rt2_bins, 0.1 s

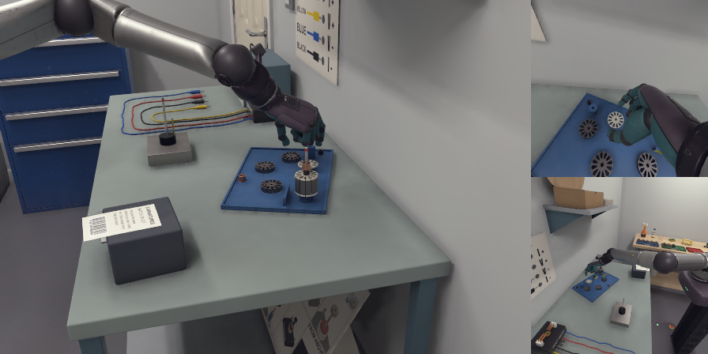R 769 -7 74, 19 36 -91, 89 -46 0, 33, tips 15 15 125, 16 84 126, 7 43 73, -10 40 65, -21 39 59. Base. Camera 386 -955 469, 27 86 -42, 95 -32 -4

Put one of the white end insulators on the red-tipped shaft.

0 128 128 125 128 128 128 167 128 129 128 128 128 128 128 128 128 128 128 128 128 128 128 128 128 128
